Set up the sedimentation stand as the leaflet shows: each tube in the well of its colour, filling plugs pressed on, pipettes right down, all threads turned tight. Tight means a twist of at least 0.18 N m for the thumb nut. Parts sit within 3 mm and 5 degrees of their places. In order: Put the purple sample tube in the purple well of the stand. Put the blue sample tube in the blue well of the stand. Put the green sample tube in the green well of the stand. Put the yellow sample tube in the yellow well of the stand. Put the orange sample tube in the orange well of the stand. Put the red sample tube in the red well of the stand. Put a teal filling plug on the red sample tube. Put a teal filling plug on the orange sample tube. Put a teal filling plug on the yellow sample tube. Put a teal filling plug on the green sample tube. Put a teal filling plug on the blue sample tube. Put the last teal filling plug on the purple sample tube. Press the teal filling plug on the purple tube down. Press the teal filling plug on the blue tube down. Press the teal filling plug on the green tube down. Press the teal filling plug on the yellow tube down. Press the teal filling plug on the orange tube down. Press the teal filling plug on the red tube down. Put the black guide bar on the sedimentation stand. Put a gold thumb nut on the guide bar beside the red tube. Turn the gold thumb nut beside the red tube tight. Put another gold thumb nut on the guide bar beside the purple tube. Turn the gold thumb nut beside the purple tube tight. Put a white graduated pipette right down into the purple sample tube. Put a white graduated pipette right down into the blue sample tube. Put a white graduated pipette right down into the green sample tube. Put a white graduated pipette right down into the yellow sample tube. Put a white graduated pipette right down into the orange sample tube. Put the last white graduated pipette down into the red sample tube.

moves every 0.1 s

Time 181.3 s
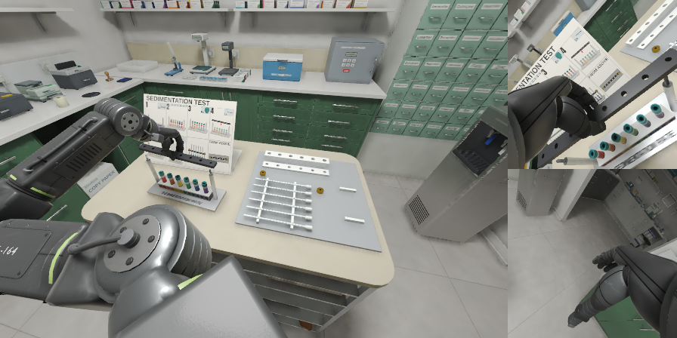C541 R624571214501600500599499513080t513490603i518589604m503590605r489590602l476588586e577511140 L437588370502600504468504406021t513478605i518445606m503445605r492466556l482467550e398565282 E554541

L493507501496499502500e499487502
hold
L499501500499499501500
hold
L500499499
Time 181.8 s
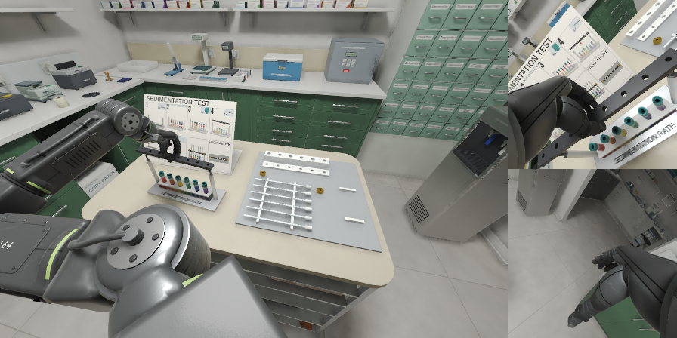C541 R624571214501600500599499513080t513490603i518589604m503590605r489590602l476588586e577511140 L435590370500600500469500405021t513478605i518445606m503445605r492466556l482467550e397562282 E554541

hold
hold
L502501500499500499500
L503504500498501497500
L503506500
L502506500
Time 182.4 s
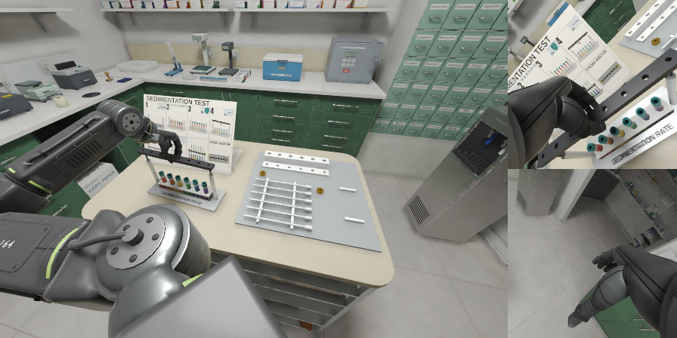C541 R624571214501600500599499513080t513490603i518589604m503590605r489590602l476588586e577511140 L436591370502600498468499405021t513478605i518445606m503445605r492466556l482467550e397563283 E554541

hold
L500502499
hold
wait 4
L501499499
hold
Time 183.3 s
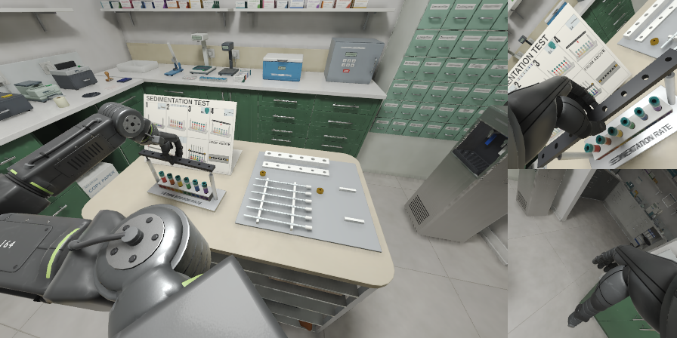C541 R624571214501600500599499513080t513490603i518589604m503590605r489590602l476588586e577511140 L436592370503600498468499405021t513478605i518445606m503445605r492466556l482467550e397563282 E554541

hold
hold
L500500500499499500500
hold
hold
hold
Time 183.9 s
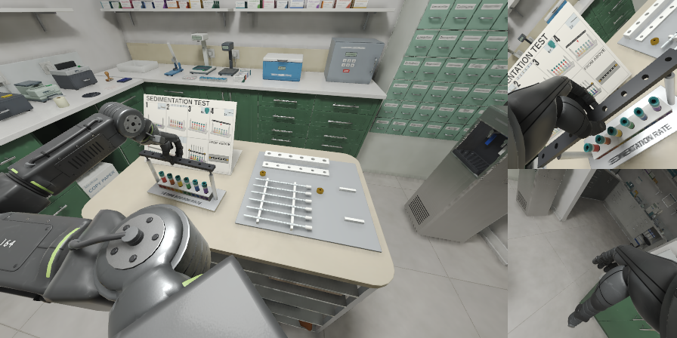C541 R624571214501600500599499513080t513490603i518589604m503590605r489590602l476588586e577511140 L436592370503600497469498405021t513478605i518445606m503445605r492466556l482467550e397563283 E554541

L500499500
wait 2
L500500500
L499502500501500500500
L499503500
L499503499
L500503499
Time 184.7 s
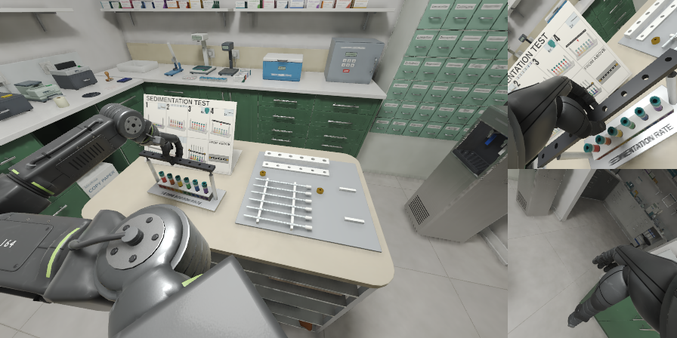C541 R624571214501600500599499513080t513490603i518589604m503590605r489590602l476588586e577511140 L436593370503600498469499405021t513478605i518445606m503445605r492466556l482467550e397563283 E554541

L500504499
L500506499
L500508499
L500510500
L500510500
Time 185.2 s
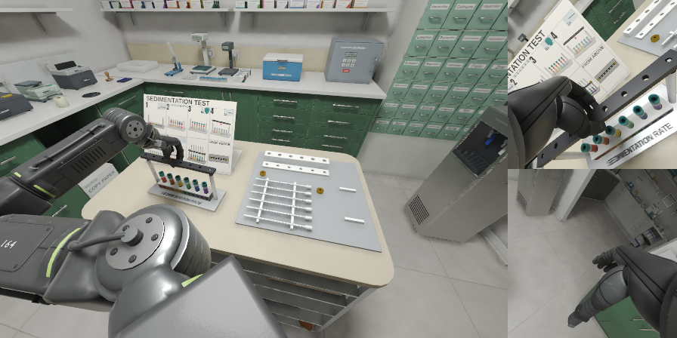C541 R624571214501600500599499513080t513490603i518589604m503590605r489590602l476588586e577511140 L436596370503600498469499405021t513478605i518445606m503445605r492466556l482467550e397564282 E554541

L500509499
L500507499
hold
hold
hold
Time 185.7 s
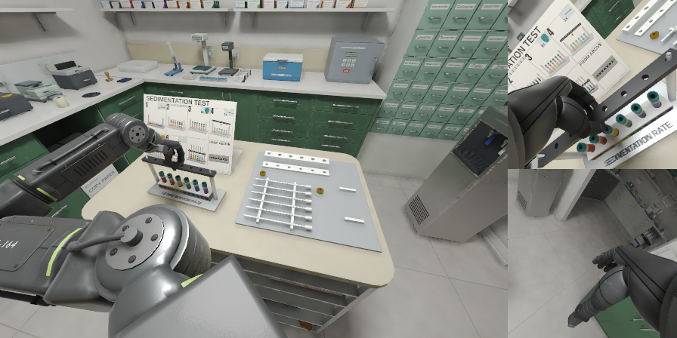C541 R624571214501600500599499513080t513490603i518589604m503590605r489590602l476588586e577511140 L436599370503600498469499405020t513478605i518445606m503445605r492466556l482467550e397564282 E554541

hold
L500500500t500498500i500500499m501500500
Lt500499500i500500499m500501500
Lt500501500i500499500m500499500
hold
Lt500502500i500498501m500498500
Lt500502500i500497500m499497500
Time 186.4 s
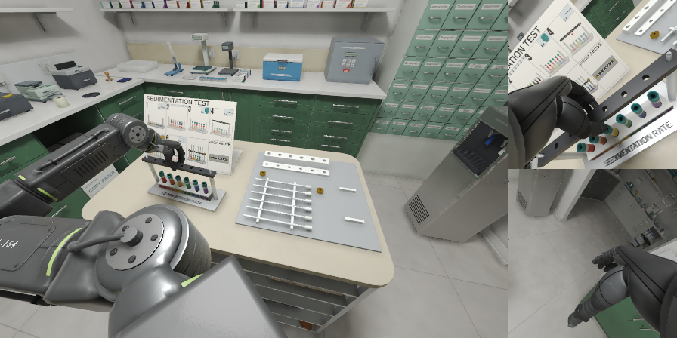C541 R624571214501600500599499513080t513490603i518589604m503590605r489590602l476588586e577511140 L436599370503600498469499405024t513480605i518444606m503444606r492466556l482467550e397564282 E554541

Lt500505500i500493500m500494500
Lt500507500i501492500m501492500
Lt500505500m502494500
Lt500502499i502497499
hold
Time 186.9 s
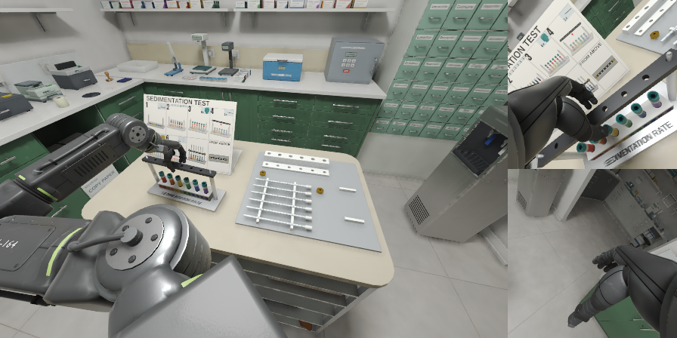C541 R624571214501600500599499513080t513490603i518589604m503590605r489590602l476588586e577511140 L436599370503600498469499405039t512486605i519435605m505435606r492466556l482467550e397564282 E554541

hold
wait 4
L500498499
L500493499502500500500
L501486499503500499500
L504475500506501498500e500502497
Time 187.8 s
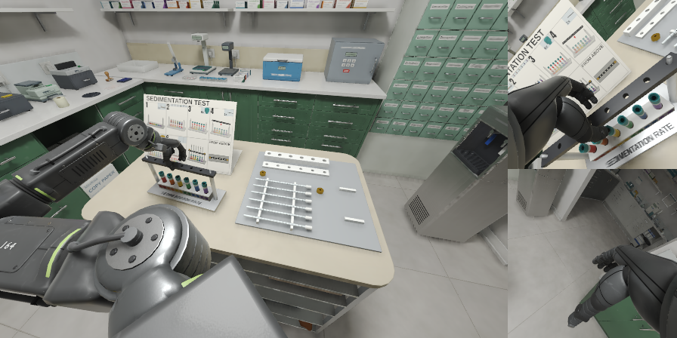C541 R624571214501600500599499513080t513490603i518589604m503590605r489590602l476588586e577511140 L436596370503600500469501405039t512486604i520435605m505435606r492466556l482467550e397564281 E554541

L511468501508501498500e500503499
L527469505509502498500
L545475510509503498500
L559485515508504497500
L567493517507505497500e508498542
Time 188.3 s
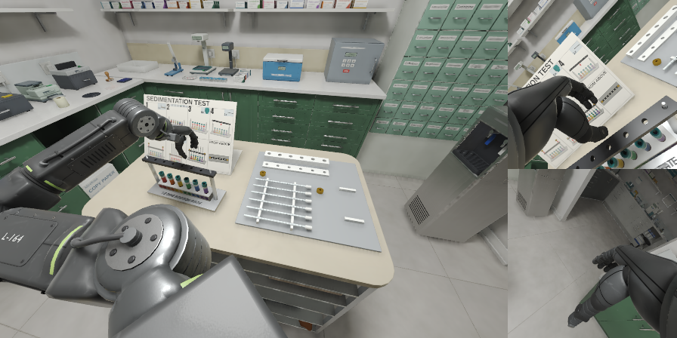C541 R624571214501600500599499513080t513490603i518589604m503590605r489590602l476588586e577511141 L451586374506599511466512407039t512486604i520435605m505435606r492466556l482467550e398564287 E554541

L571501518506506498500e513498550
L571506518505506498500e516498552
L569515519504506499500e519495553
L567523520503505499500e524495554
L563532520502505500500e528496553
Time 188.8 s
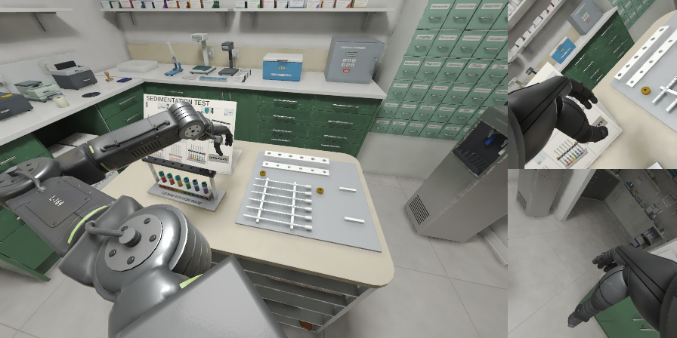C541 R624571214501600500599499513080t513490603i518589604m503590605r489590602l476588586e577511140 L478591382509598516459518410039t512486604i520435605m505435606r492466556l482467550e404562307 E554541

L560537521500505500500
L557542521498505502500
L555545521495505503500
L551546520492505505500
L546545518490504506500
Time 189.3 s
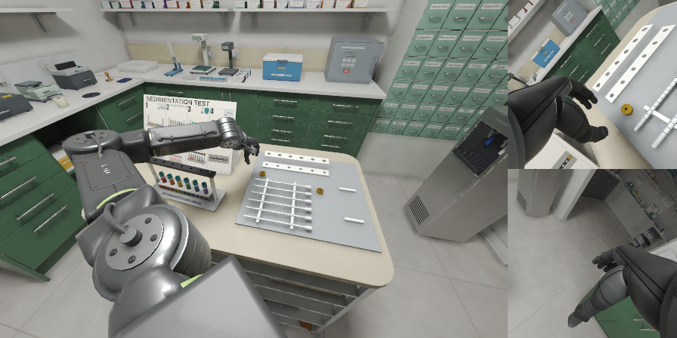C541 R624571214501600500599499513080t513490603i518589604m503590605r489590602l476588586e577511140 L500609391506599509452510413039t512486604i520435605m505435606r492466556l482467550e419559328 E554541

L538541515490503506500
L528537511492502505500
L517529506
L508522503498501502500
L502513500
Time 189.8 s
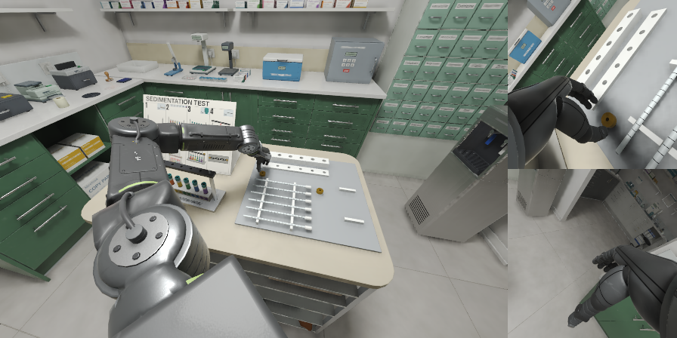C541 R624571214500600500599500513080t513490603i518589604m503590605r489590602l476588586e576511140 L510621394500600500450500413039t512486604i520435605m505435606r492466556l482467550e433557339 E554541

hold
hold
hold
hold
L499504499
L499510499
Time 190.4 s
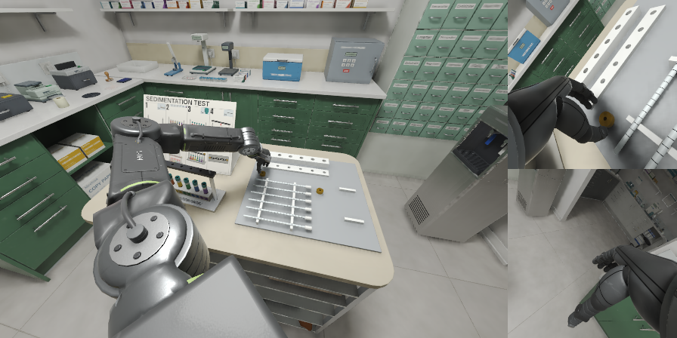C541 R624571214500600500599500513080t513490603i518589604m503590605r489590602l476588586e577511140 L510623394500600500450500414039t512486604i520435605m505435606r492466556l482467550e434557340 E554541

L499515499
L499517499
L499515500
L500511500
L500507499
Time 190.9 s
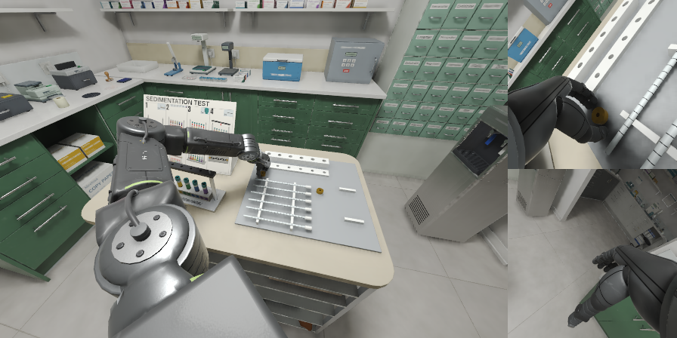C541 R624571214500600500599500513080t513490603i518589604m503590605r489590602l476588586e577511140 L509629394500600500450500414039t512486604i520435605m505435606r492466556l482467550e436557341 E554541

hold
hold
hold
L499499499
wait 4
L499499499
hold
hold
Lt500494500i500505500m501506499
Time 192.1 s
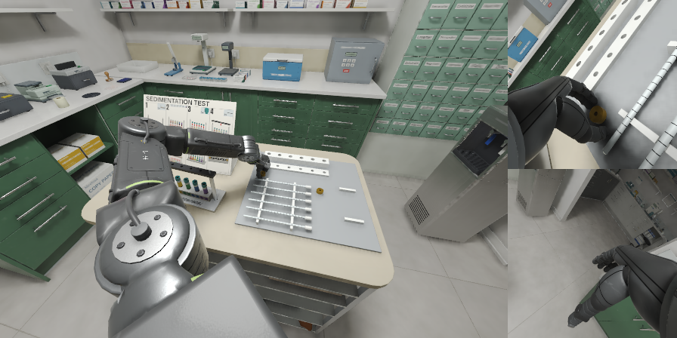C541 R624571214500600500599500513080t513490603i518589604m503590605r489590602l476588586e577511140 L509630394500600500450500414039t512486604i520435605m505435606r492466556l482467550e436557341 E554541

Lt500489500i500511500m501511499
Lt500496500i500501500m500502499r500500499
Lt501492499i500503500m500503499r500500498l500500498
Lt500498500i500503500m500503500r500500499l501500500
Lt500497500i500504500m500504500
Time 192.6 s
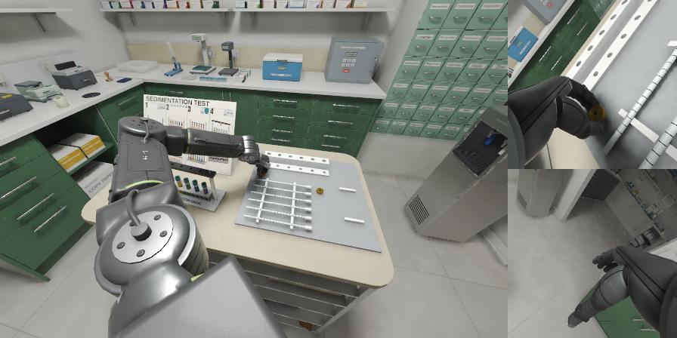C541 R624571214500600500599500513080t513490603i518589604m503590605r489590602l476588586e577511140 L509630394500600500450500414022t513477604i520442605m505443605r492466555l482467550e436557341 E554541

Lt500502500i500499500m500501501r500500501l500500501
Lt500496499i500501500m500499500
Lt501490498i499504499m500502499r500500498l500500498
Lt501487497i499506499m500504498
L499496499t501489497m500505498
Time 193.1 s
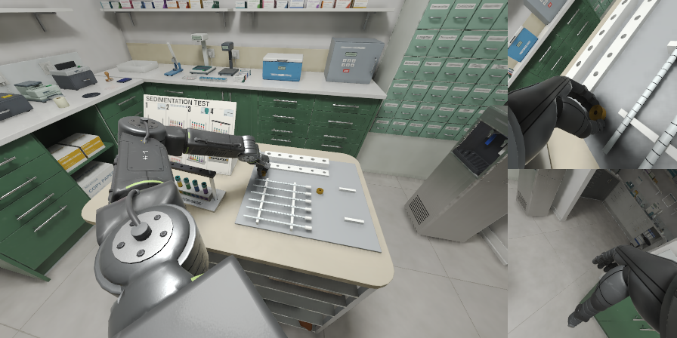C541 R624571214500600500599500513080t513490603i518589604m503590605r489590602l476588586e577511140 L509630394500600500450500414020t513475604i520442605m505444605r492466554l482467548e436557341 E554541

L499490499t501489497i499508498m500506498r500500498l501500498
L498480499501499500500r500500498
L497470498501498499500r500500498l501500498
L492462497503496498500r500500498l500500498
L485459496505494497500
